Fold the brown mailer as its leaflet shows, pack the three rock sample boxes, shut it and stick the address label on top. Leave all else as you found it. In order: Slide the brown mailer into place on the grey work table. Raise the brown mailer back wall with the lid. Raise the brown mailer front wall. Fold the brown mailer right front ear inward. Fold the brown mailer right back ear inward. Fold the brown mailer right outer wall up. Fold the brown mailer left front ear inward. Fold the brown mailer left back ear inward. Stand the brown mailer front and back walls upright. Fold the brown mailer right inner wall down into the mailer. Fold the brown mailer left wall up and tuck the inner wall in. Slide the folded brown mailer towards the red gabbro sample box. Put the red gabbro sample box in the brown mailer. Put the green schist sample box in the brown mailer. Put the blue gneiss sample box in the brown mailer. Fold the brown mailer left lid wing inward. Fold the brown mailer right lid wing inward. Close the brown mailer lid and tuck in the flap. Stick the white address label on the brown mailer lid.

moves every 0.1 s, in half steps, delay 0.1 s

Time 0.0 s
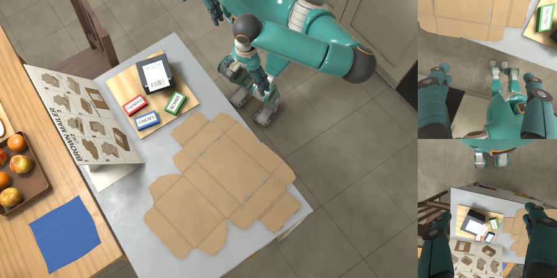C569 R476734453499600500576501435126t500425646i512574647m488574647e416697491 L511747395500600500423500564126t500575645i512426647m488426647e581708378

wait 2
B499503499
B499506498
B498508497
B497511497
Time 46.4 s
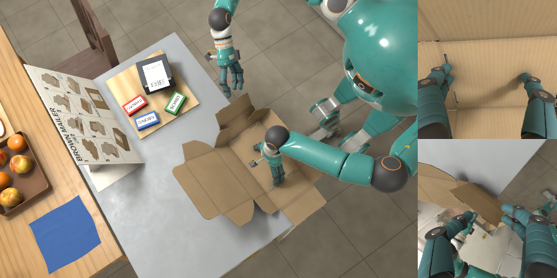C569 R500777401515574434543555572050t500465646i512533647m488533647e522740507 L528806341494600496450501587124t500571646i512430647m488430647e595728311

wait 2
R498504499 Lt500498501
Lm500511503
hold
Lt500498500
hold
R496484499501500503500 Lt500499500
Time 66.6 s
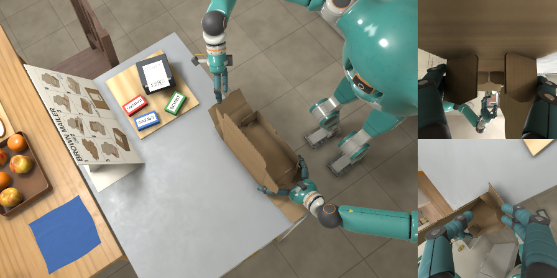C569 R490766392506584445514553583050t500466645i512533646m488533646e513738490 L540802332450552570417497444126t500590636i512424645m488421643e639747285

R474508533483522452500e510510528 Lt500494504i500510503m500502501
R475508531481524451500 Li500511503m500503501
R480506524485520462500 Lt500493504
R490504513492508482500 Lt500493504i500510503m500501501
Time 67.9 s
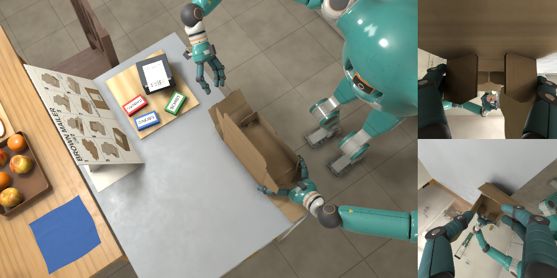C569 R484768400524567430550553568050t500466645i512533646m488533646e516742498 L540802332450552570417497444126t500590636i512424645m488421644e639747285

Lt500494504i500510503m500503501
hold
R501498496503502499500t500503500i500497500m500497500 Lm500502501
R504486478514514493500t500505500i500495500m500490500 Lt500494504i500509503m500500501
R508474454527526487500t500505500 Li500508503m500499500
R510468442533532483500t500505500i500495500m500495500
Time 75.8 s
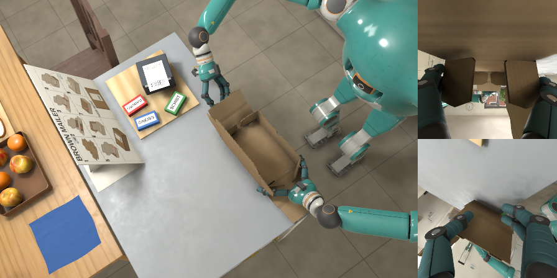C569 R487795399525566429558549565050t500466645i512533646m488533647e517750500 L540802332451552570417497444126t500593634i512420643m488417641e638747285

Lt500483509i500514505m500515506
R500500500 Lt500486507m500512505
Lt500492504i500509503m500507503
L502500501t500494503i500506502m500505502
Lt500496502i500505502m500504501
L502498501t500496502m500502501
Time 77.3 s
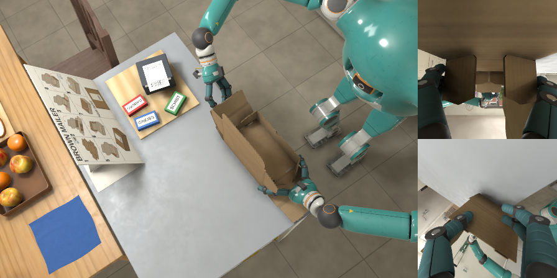C569 R490789393522568430550554568050t500466645i512533646m488533647e516748498 L540802332451552570417497444126t500590635i512421644m488419643e639747285

R500500500
Li500501500
Lt500497502m500503501
R503500497502498501500
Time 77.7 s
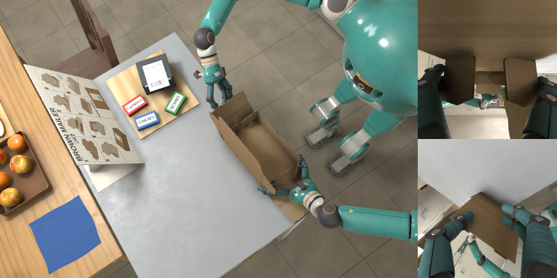C569 R490788392521569430548555568050t500466645i512533646m488533647e516748497 L540802332451552570417497444126t500591635i512420643m488418642e639747285

R514494482506496513500 Lm500504501
R523486464507492525500 Lt500496502i500502501m500503501
R528484457510490530500 L500500500t500489506i500509504m500509504
R527486459512490530500 Lt500481509i500516506m500516506
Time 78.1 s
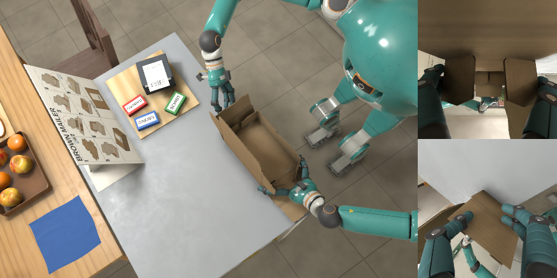C569 R493786387515574434538557572050t500466645i512533646m488533647e515747495 L540802332451552570417497444126t500591635i512420643m488419642e639747285

R520490465511490532500 Lt500478510i500519506m500519507
R516494470510488534500 Lt500479509i500521506m500518506
R512496475510488534500 Lt500485507i500515505m500513505
R511498478511488532500 Lt500490505i500509504m500507503
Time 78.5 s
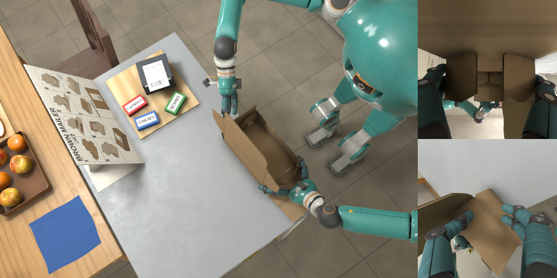C569 R497784380501581441517558580049t500467645i512533646m488533647e512744488 L540802332451552570417497444126t500586638i512424645m488424644e639747285

R507502481511486532500t500498501 Lt500496502i500503501m500502501
R506502481510486534500 Lt500500499i500499499m500499500
R505504483510486534500 Lt500502498i500498498m500499500
R507506483510486534500 Lm500499500
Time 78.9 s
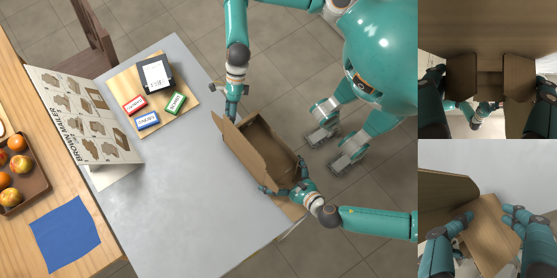C569 R498784376485583447495553585049t500467646i512533646m488533647e511743482 L540802332450552570418497443126t500588636i512422644m488422644e639747285

R506508485511484532500t500497500e495494474 Lt500504498i500498499m500499499
R506510485512486530500e496492473 Lt500500501i500501501m500502501
R504508491507492520500 Lt500495503i500505502m500506502
Lt500489506i500509504m500509504
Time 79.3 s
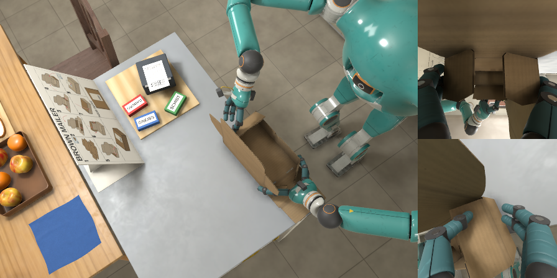C569 R499785373471582451475543587050t500466645i512533646m488533647e510741477 L540802332451552570417497444126t500591635i512420643m488420643e639747285

Lt500492505i500507503
Lt500494504m500507503
hold
R501502498502498501500t500499500m500499500 Lt500497502i500503502m500504502
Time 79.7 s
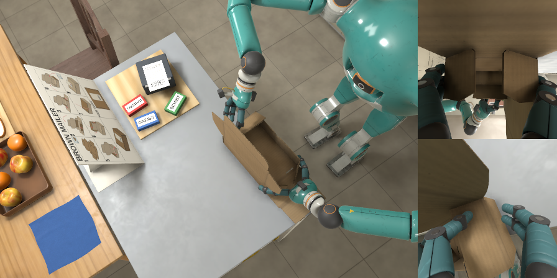C569 R499786372470582451474543587051t500465645i512533646m488533647e509741476 L540802332450552570417497444126t500588637i512422644m488422644e639746285

R501506492506490511500t500504500i500497500m500496500 Lt500499501i500501501m500501501
R501512486512484524500t500508499i500494499m500494499 Lt500500499i500499499m500499499
R502516484515482532500t500508499i500494499m500494499
R502518484515482532500t500502500i500499500m500499500 Lt500498501i500501500m500502501
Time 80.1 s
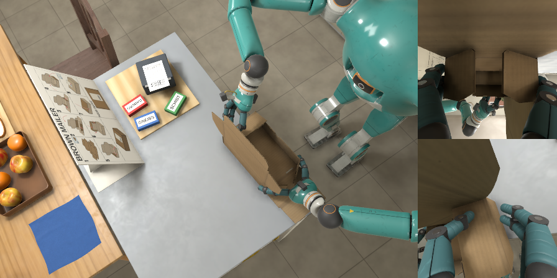C569 R499787370464580452463534586043t500469645i512530646m488529646e509742473 L540802332451552570417497444126t500589636i512421643m488421643e639746285

R501520486515482532500t500499501 Lt500500501i500500499m500501500
R498522488515484532500t500502501i500497501m500497501 Lt500501500m500501500
R499526491512486530500t500503500m500496500
R499526493510488530500t500501500i500499500m500499500 Lt500499500i500499500
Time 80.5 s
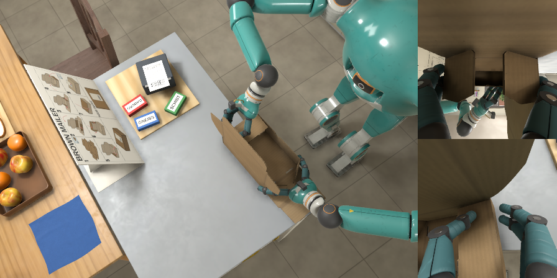C569 R499791368452575455446515583038t500472645i512528647m488527647e508743467 L540802332450552570417497444126t500591635i512421642m488420642e639746285

R497526497509492525500t500505499i500497499m500496499
R499526497507494520500t500509498i500494498m500493498 Lt500498501i500500501m500501501
R497526501505496515500t500511497i500492498m500491498 Lt500502499i500496498m500497499
R497524503506498513500t500504499i500497499m500497499 Lt500499501i500499500m500499500
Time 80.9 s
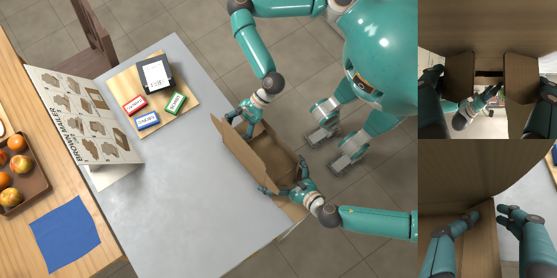C569 R499795367442568455439501579027t500478644i512523645m488522646e508746463 L540802332451552570417497444126t500591635i512420642m488419642e639746285

R496522505504500512500t500500501i500501500m500501500 Lm500501501
R498520506504500510500m500501500 Li500502501
R496518505503500508500t500499501i500501501
R494514504501500507500t500503499i500498500m500497500 Li500501500
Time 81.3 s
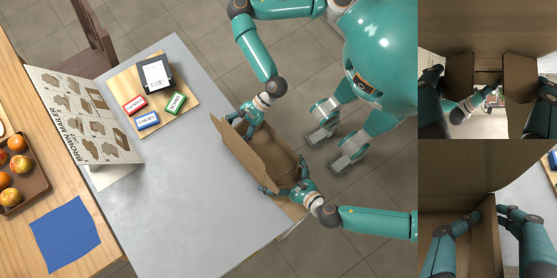C569 R499798367437564456439494579026t500479644i512522645m488521645e508749462 L540802332451552570417497444126t500590635i512419642m488418642e638746285

R493510506501500507500t500504499i500497500 Li500499500m500501500
R493508506501500507500t500505499i500496500m500496500 Lt500501500m500500499
R491506505502500505500t500505499m500496499e499498502 Lm500499500
R491506505502500505500t500506499i500496499m500496499e499498502 Lm500499500
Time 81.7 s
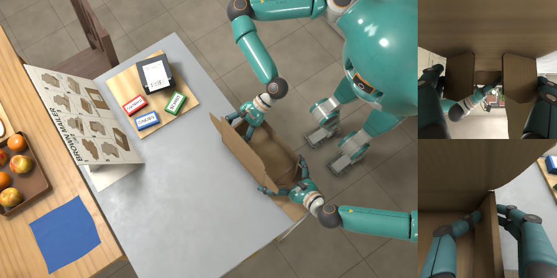C569 R498800368434561456438491578020t500481644i512520645m488518645e508750462 L540802332451552570417497444126t500591635i512418642m488419642e638746285

R491506507500500504500t500506499i500495499m500495499e500500504 Lt500499500i500495496m500495496
R493506506499502504500t500507498i500494498m500494499 Lt500497502i500494496m500495496
R493506506494502498500t500508498i500493499m500494499
R494506504488500491500t500509497i500492498m500493498
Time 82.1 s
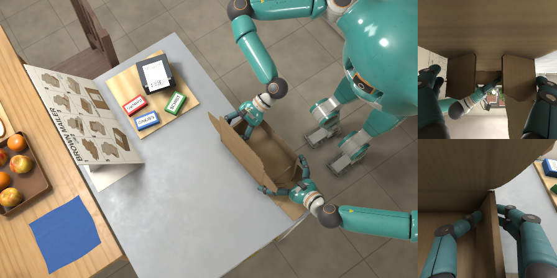C569 R497800368433559455439490578018t500483644i512519645m488517645e508750462 L540802332451552570417497444126t500590636i512414639m488414639e639746285

R494506504486500488500t500510497i500492498m500492498
R494506504484500487500t500511496i500492497m500491497
R494504504484502487500t500512495i500492497m500490497 Lm500499500
R497504503484502485500t500513495i500492498
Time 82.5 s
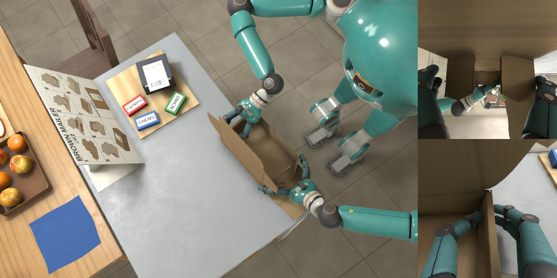C569 R496800369438559448438504579015t500483644i512516645m488516645e508751468 L540802332451552570417497444126t500589636i512413638m488413638e639746285

R497504501483500484500t500514495i500492498m500489497 Lt500499501
R497504501482500486500
R497504501482500486500t500515494m500487496
R497504501484500487500t500517492i500493497m500486495
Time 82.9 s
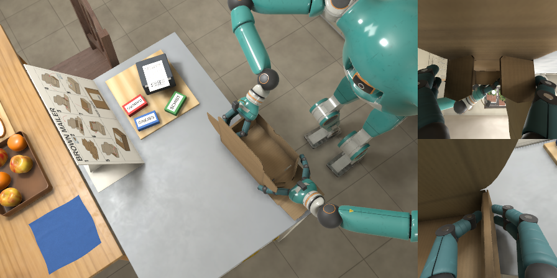C569 R496800369444558441439519577015t500484644i512514645m488517645e509752474 L540802333451552570417497444126t500589637i512413638m488412638e639746285

R497504501488500491500
Rt500518491i500492497m500484494
hold
Rt500519491i500491497m500483494
R501506498501502498500
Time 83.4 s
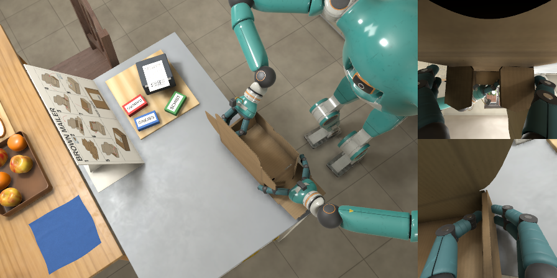C569 R496800369446557438440527576014t500484644i512513644m488517645e509753477 L540802333451552570417497444126t500589637i512413638m488412638e639746285

R501508496509502506500e496496483
R501510496518500514500e494490465
R501510496524500516500e495492459 Lt500500499
R501512498524502516500
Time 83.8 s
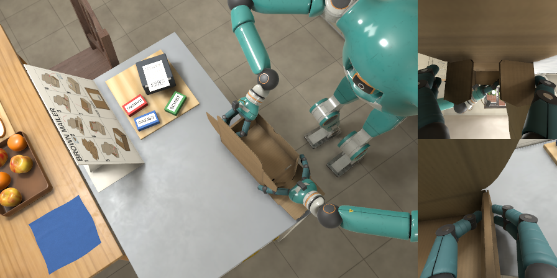C569 R496800369442558443439515578014t500484644i512514645m488516645e509751474 L540802333451552570417497444126t500589637i512413638m488412638e639747285

R501516498522502515500
R500518500521500513500t500519491i500488496
R497520501516500509500 Lt500500501
R497522501511500504500i500486495
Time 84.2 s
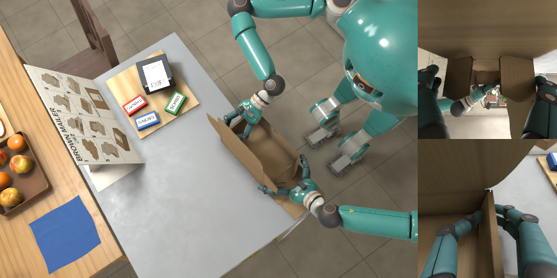C569 R497800368435558451438497579014t500485643i512517646m488516646e508751466 L540802333451552570417497444126t500589636i512413638m488412638e639747285

R497526503508500501500
R497528503506500500500t500517492i500484493
R497530503
R497534503 Lt500499500
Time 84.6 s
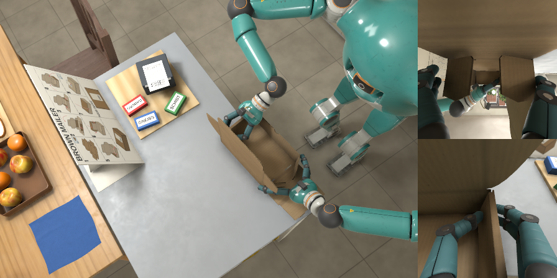C569 R497800368433557452439494579014t500486643i512517646m488517646e508751464 L540801333450552570417497444126t500589637i512413638m488412638e639747285

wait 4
R496534505
R496538505 Lt500499501
R496540505
hold
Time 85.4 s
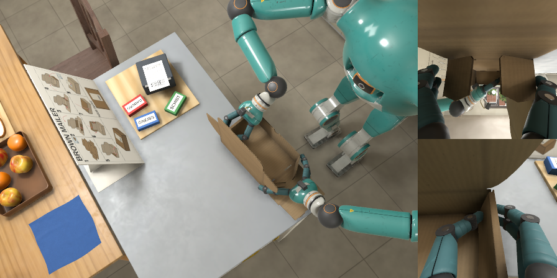C569 R497800368433557452439494579014t500486642i512518645m488517645e508751464 L540801333451552570417497444126t500589636i512413638m488412638e639747285

R496542505
hold
hold
R496544505
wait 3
Lt500498501
hold
hold
R496544505510500497500
R496544505513500499500
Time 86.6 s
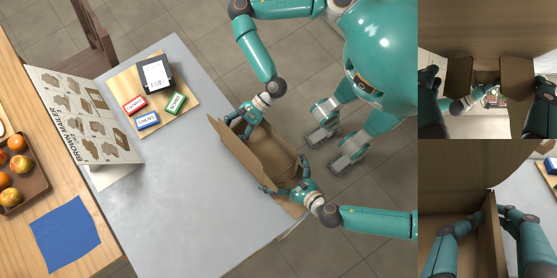C569 R497800368433556452439494579014t500486642i512518645m488517645e508752464 L540801333451552570417497444126t500589637i512413638m488412638e639747285

R496544505514500501500
R496544505516500502500
R496544505516500502500
R496544505516500502500
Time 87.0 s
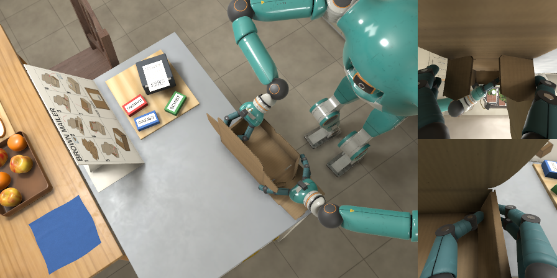C569 R497800368431556455439489579014t500487642i512519646m488517646e508752462 L540801333451552570417497444126t500588637i512413638m488412638e639747285

R496544505516500502500 Lt500499501
R495544507516498502500
R495544507514498501500
Lt500499500
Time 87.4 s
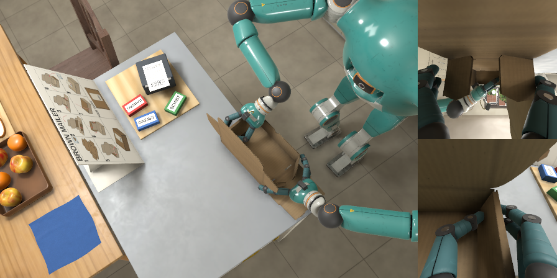C569 R497801368429556458440482578015t500487641i512521646m488517646e508751459 L540801333451552570417497444126t500589637i512413638m488412638e639747285

hold
R494542509510500497500
hold
hold
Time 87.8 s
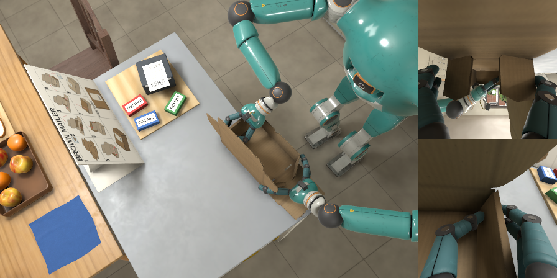C569 R497801368428555459440480578015t500487641i512521646m488517646e508751458 L540801333451552570417497444126t500588637i512413638m488412638e639747285

R494544509 Lt500500501
hold
R494546509
R494548509
R494550509 Lt500499500
hold
R494550509
hold
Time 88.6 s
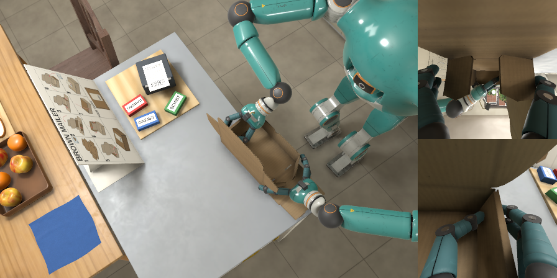C569 R497801368427555459440480578015t500488641i512521646m488518646e508752458 L540801333451552570417497444126t500589637i512413638m488412638e639747285

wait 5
R494542509 L494502504501496498500t500501499i500499499m500499499
R494534509 L491500507501490498500
R493528508 L492500510501488498500i500499499
R493522506 L492500510500490500500
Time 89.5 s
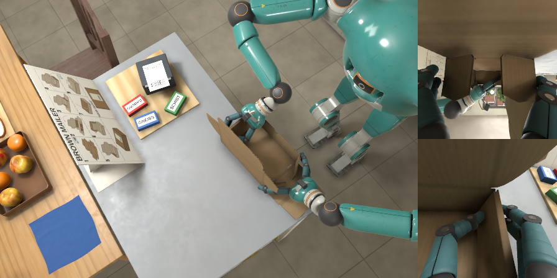C569 R497801368428556459440480578015t500487641i512521646m488518646e508751458 L540801334448552568419498441126t500590636i512412638m488412637e639746285

R493520506
hold
hold
Lt500496503i500504503m500504503
hold
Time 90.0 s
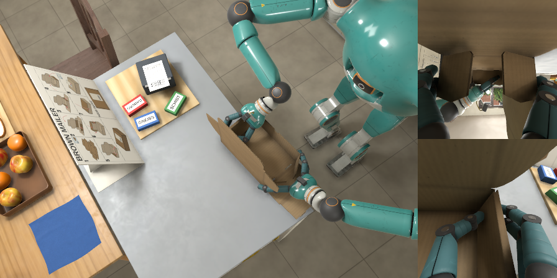C569 R497801368428557459440479577015t500487642i512521646m488517646e508751458 L539801335445552566422498437126t500590636i512411637m488411637e639745285

Lt500499501i500501500m500501500
Lt500495503i500505502m500506503
Lt500487506i500510504m500512505
Lt500484507i500512505m500514506
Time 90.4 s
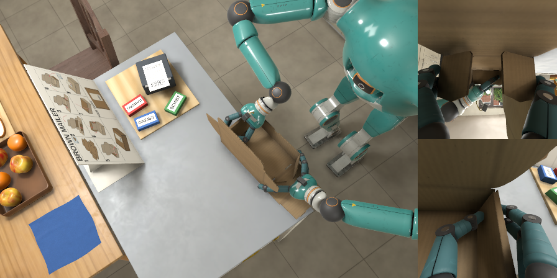C569 R497801368428557459440479577015t500487642i512521646m488517646e508751458 L539801335445552566422497437126t500588638i512416640m488413638e639745285

Li500511505m500513506
Li500510505
Li500510505m500508504
hold
R495520507508500497500t500508497i500490497m500491497
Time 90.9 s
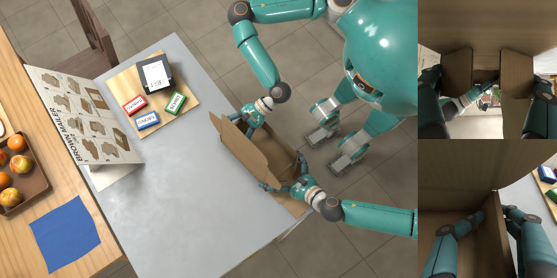C569 R497801368428557460440479577015t500487642i512521646m488517646e508751458 L539801335445552566422498437126t500582640i512419642m488418641e639745285

R493518508510500491500t500499500i500499500m500499500 Lt500492504i500509504m500507504
R493518508512500486500t500499500i500501500m500501500 Lt500494503i500508503m500505503
R491516507513500484500t500498500i500503500m500503500 Lt500495503
R490510509510500485500t500498500i500504500m500504500 Lt500496502i500506502m500504502
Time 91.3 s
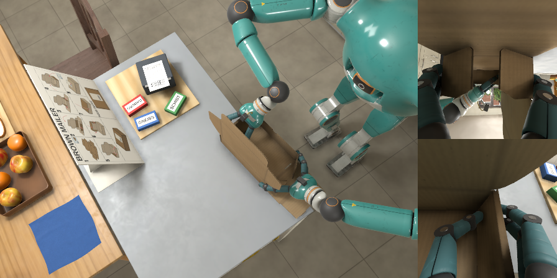C569 R497801368432562462439480576019t500484642i512522646m488519646e508750459 L539801335445552566422498437126t500583640i512419642m488418641e639745285

R490506509509500484500i500503500 Lt500497502i500504502m500502501
R490504509508502486500i500501500m500502500 Lt500498501i500502501m500501500
R491506507507502488500i500499500 Lt500499501
R491508505506500490500 Lt500498501i500504502m500501501
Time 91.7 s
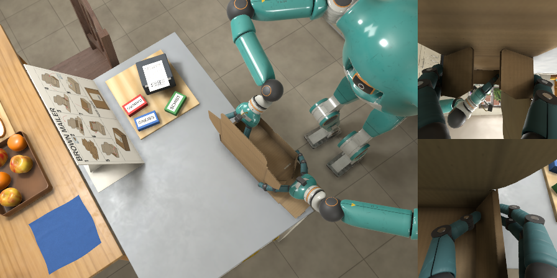C569 R496801369439571465436483575026t500480642i512525646m488522646e508747460 L538801335446552566422498438126t500584639i512419642m488417641e639745285

R493510506505500493500t500503500
R493512506503502497500 Lt500498501i500503502
R494514504 Lt500499501i500502501m500501500
R497510503499500497500t500493503i500496500m500496500 Li500500501
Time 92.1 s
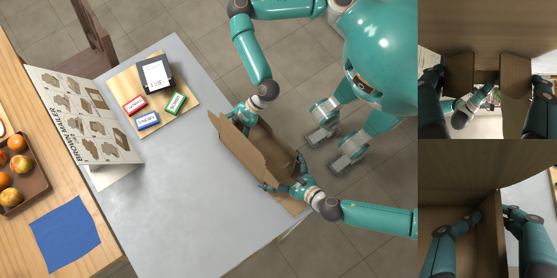C569 R495803370443575467436484575024t500482642i512524646m488522646e508747460 L539801335446552566422498438126t500584639i512420643m488417641e639745285

R497506503494500493500 Li500498499m500501501
R497502503490502492500i500496500m500496500 Lt500499500
R499500502490502492500i500501500m500496500 Li500498499
R500500500490500492500i500501500m500501500 Lt500499500
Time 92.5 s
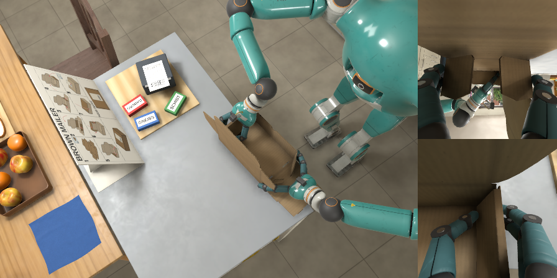C569 R495804370446576464436490576028t500475645i512521646m488519646e508748463 L538801335446552566422498437126t500585639i512419642m488415640e639745285

R498500499488500491500t500508498i500494499m500495499e501496520 Lm500502501
R497500501488500491500t500516495i500488497m500489496 Lt500500501
R499500502490500492500t500522492i500484495m500484494
R500500500490500492500t500517493i500486495m500484494
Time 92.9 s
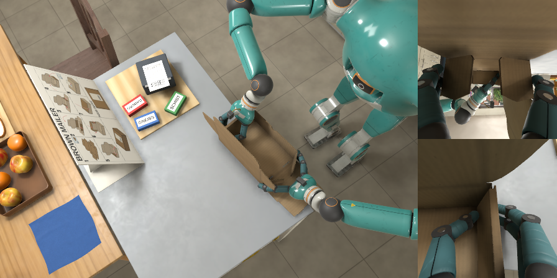C569 R494803370451576458435500576022t500479644i512518646m488518646e508747467 L539801335446552566422498437126t500586639i512418642m488415640e639745285

R500498500490500492500t500518493i500485495m500482494
R500498500490500492500t500519492i500485494m500481493 Li500499499
R500498500490500492500
R500498500490500492500t500519492i500486495m500482493
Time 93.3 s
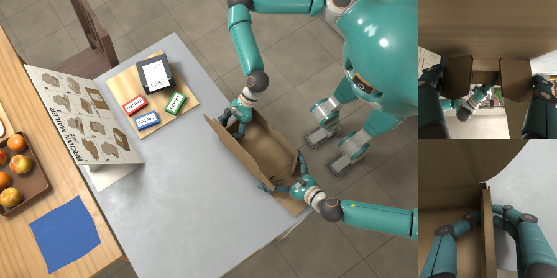C569 R494803370455576453436509576014t500483644i512514645m488515645e508748471 L539801335446552566422498437126t500587639i512418642m488414639e639745285

R501498498490500492500 Lt500499500
R503498499490500492500m500483493
R503496499490500492500t500514493i500490496m500483493
R503496499492500493500
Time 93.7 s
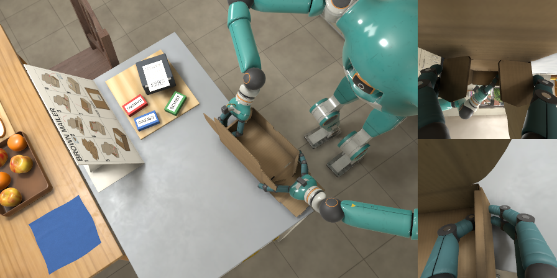C569 R494803371459576449437517576004t500488643i512509644m488511644e509748474 L539801335446552566422498438126t500587639i512416641m488412638e640745285

Lt500499501i500502501
R503500499498500499500i500491497 Lt500498501m500506503
hold
hold
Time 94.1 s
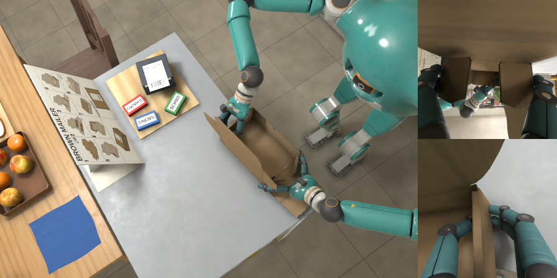C569 R494803371461575446437521575004t500488643i512508644m488511645e509749476 L539801335446552566422498438126t500586639i512417641m488412638e639745285

R504500500502500505500 Lt500497502i500504502m500509505
R504502500506500513500 Lt500494503i500507503m500511506
R504502500507498516500 L499500502
R504504500507498516500 Lm500510505
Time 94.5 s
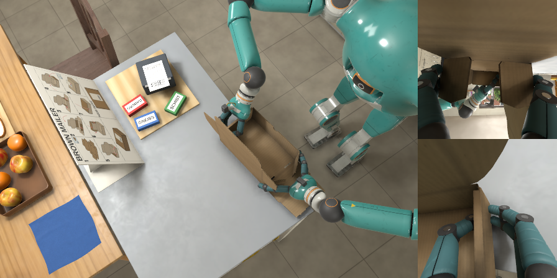C569 R494803371458574448437517575004t500488643i512508644m488511645e509749475 L539801335446552566422498438126t500586639i512418641m488413639e639745285

R504504500507500516500 Lt500497502m500508504
R504504500507500514500 L497500503500498500500i500504502
R504506500506500513500 Lt500498501m500506503
R504506500504500512500 L497500501t500498501m500505503
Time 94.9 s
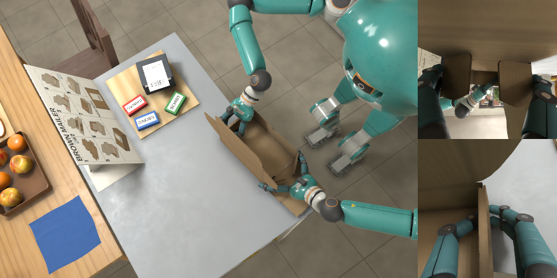C569 R494803371450571451435506576004t500488643i512509645m488509644e508750472 L539801335446552567422498438126t500585640i512419642m488415640e639745285

R504508500503500510500t500514493i500490495m500486494 Lt500499501i500503502m500504502
R504508500503498510500 L497500501
R504510500503498510500 Lt500499500i500502501m500503502
R504510500503500510500 Lt500499500i500501500
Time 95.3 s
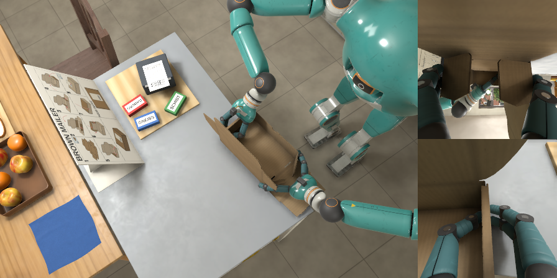C569 R494804371444568453434499575004t500488643i512510645m488509644e508751470 L539801335446552567422499438126t500585640i512418642m488415640e639745285

R504512500503500510500 Lm500503501
R504514500503500510500 Li500501500m500503501
Rt500514494i500488495m500488496
Lt500498501i500503502m500504502
